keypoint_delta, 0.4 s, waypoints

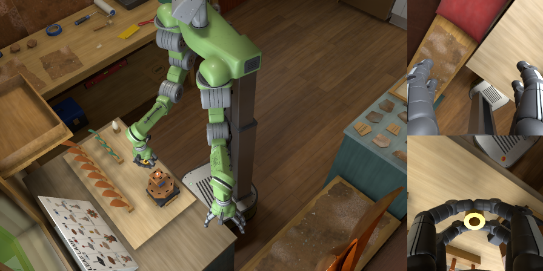R -371 1463 939, 0 100 0, 96 0 -28, 0, tips 18 -8 131, 18 5 131, -18 7 131, -18 -6 132. L 2 1351 570, 1 98 -20, -98 5 21, 126, tips 18 74 147, 18 -74 147, -18 -74 147, -18 74 147. Base. Camera 1540, -5 80 60, 100 6 0

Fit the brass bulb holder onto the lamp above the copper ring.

R531390451500500494501500505t500506497i500491495m500491494r500510494 L500500500500500500500500500
